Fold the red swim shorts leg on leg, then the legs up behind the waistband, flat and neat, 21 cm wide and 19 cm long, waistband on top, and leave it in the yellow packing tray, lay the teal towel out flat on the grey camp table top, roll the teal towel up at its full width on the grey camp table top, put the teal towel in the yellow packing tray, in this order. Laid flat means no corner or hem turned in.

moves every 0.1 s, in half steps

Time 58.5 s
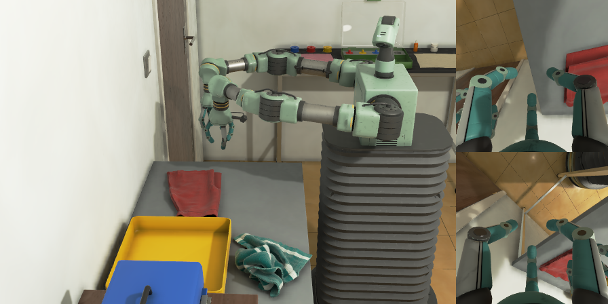C526 R478746808502600493524493403056t500464647i531518646m469518646e547685829 L488746772497599511525512404056t500536647i531482647m469482647e535686711

B482446500
L502498493 B484453499
B487462499
B491473500
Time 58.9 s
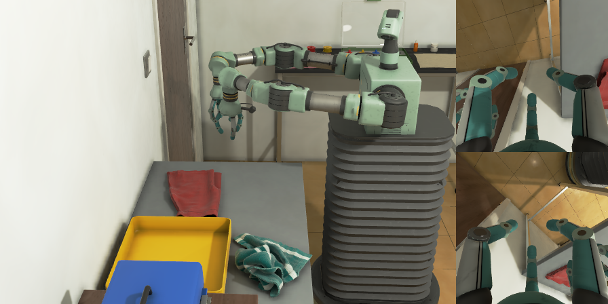C526 R487746829502600493524492403056t500464647i531518646m469518646e555685848 L496746792497599511524511404056t500536647i531482647m469482647e543686730

B495485500
B499493503
B502491512
B503482526
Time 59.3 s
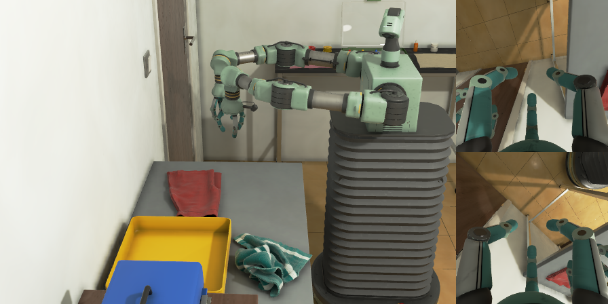C526 R487746830502600493525493403056t500464647i531518646m469518646e555685852 L496746794497599512526512404056t500536647i531482647m469482647e545686734

B505470541
B507460552
B508452562
B510447570
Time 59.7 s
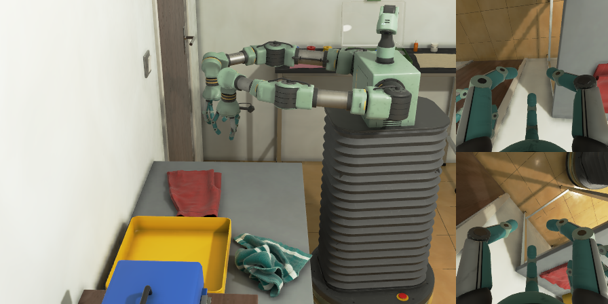C526 R477746823503600493538493408056t500464647i531518646m469518646e541685854 L492746788495599511539512409056t500536647i531482647m469482647e549686736

B511444575
B512442577
B511443577
B511446574
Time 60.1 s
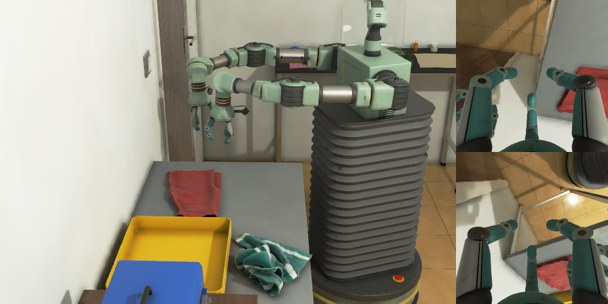C526 R464746808505600494558493419056t500464647i531518646m469518646e520685852 L486746777493599510558512420056t500536647i531482647m469482647e553686739

B510450567
B508456558
B506464547
B504474535
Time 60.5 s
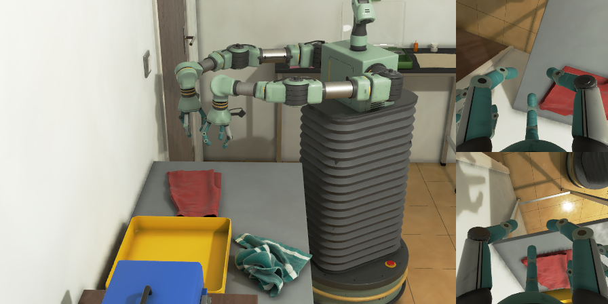C526 R456746795506600495571493430056t500464647i531518646m469518646e504685847 L483746768492599508571512431056t500536647i531482647m469482647e556686741

B503484521
B502493510
B503494509
B505488520
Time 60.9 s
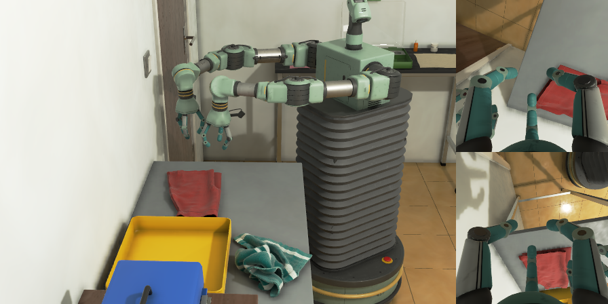C526 R454746790505600496574493433056t500464647i531518646m469518646e499685845 L483746765491599508575512434056t500536647i531482647m469482647e557686741

B510478534
B514469547
B518462557
B521456566
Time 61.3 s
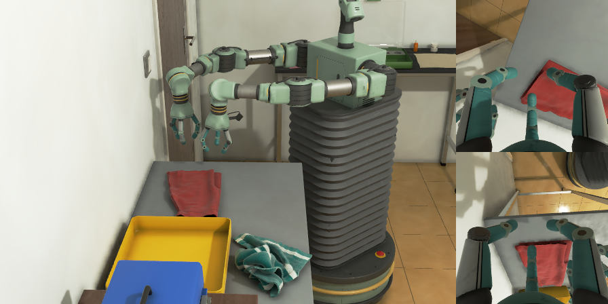C526 R449746776506600496582493443056t500464647i531518646m469518646e487685836 L481746755490599507582512444056t500536647i531482647m469482647e557686741

B524453572
B526451577
B527450579
B526450579
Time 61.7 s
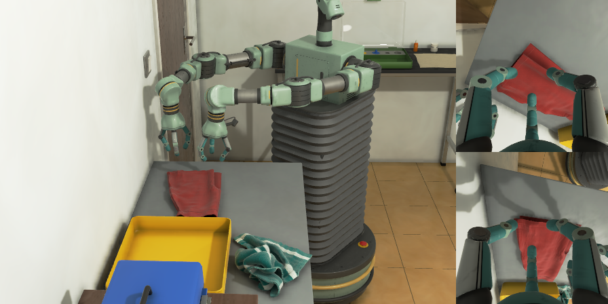C526 R444746751507600497592493463056t500464647i531518646m469518646e468685817 L479746736489599504592512464056t500536647i531482647m469482647e556686740

B525452575
B523455570
B520459562
B516465553
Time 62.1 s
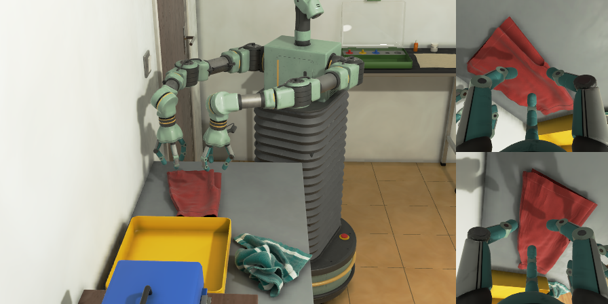C526 R444746726507600499598493483056t500464647i531518646m469518646e454685796 L481746719489599502598512484056t500536647i531482647m469482647e557686738

B513473542
B509481530
B505490516
hold
